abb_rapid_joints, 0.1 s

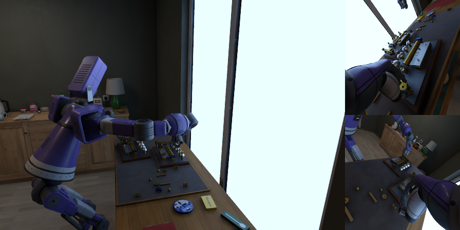R joints 123 74 -97 70 129 -85 -86, 471 -428 205, 0 0 -100, 18 98 0, 0, tips 17 39 106, 20 51 107, 6 43 68, -10 41 61. L joints 98 69 -86 112 92 -43 -24, 463 204 97, 1 0 -100, -50 87 -1, 18, tips 17 -30 124, 24 -63 125, 6 -64 125, -10 -41 58. Torso joints 415. Base. Camera -410 -1273 748, 68 68 -27, 71 -70 0
T_ROB_R: MoveAbsJ [122.7,73.9,-96.9,70.1,128.9,-85.2,-85.6], vmax, fine, tool0;
T_ROB_R: g_MoveTo 0.0;
T_ROB_R: Set_thumb [17.3,39.5,105.9];
T_ROB_R: Set_index [20.0,51.1,107.4];
T_ROB_R: Set_middle [6.4,43.3,68.4];
T_ROB_R: Set_ring [-9.9,41.3,60.6];
T_ROB_L: MoveAbsJ [97.5,69.5,-86.2,111.9,91.7,-43.4,-23.9], vmax, fine, tool0;
T_ROB_L: g_MoveTo 18.3;
T_ROB_L: Set_thumb [16.9,-30.1,124.0];
T_ROB_L: Set_index [23.6,-63.2,125.0];
T_ROB_L: Set_middle [6.1,-63.6,124.7];
T_ROB_L: Set_ring [-10.0,-41.0,58.2];
Set_torso [415.1];
Set_base [0.0,0.0,0.0];

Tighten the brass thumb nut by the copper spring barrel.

T_ROB_R: MoveAbsJ [122.6,73.8,-96.9,69.9,129.0,-85.2,-85.7], vmax, fine, tool0;
T_ROB_R: Set_thumb [17.5,40.7,105.3];
T_ROB_R: Set_index [20.2,49.2,106.4];
T_ROB_R: Set_middle [6.4,43.4,68.7];
T_ROB_R: Set_ring [-9.9,41.4,60.8];
T_ROB_L: MoveAbsJ [97.3,64.2,-83.7,101.5,109.6,-55.3,-56.6], vmax, fine, tool0;
T_ROB_L: g_MoveTo 3.0;
T_ROB_L: Set_thumb [15.4,-42.0,120.8];
T_ROB_L: Set_index [22.6,-57.5,123.1];
T_ROB_L: Set_middle [6.0,-58.2,122.6];
T_ROB_L: Set_ring [-10.0,-41.5,57.1];
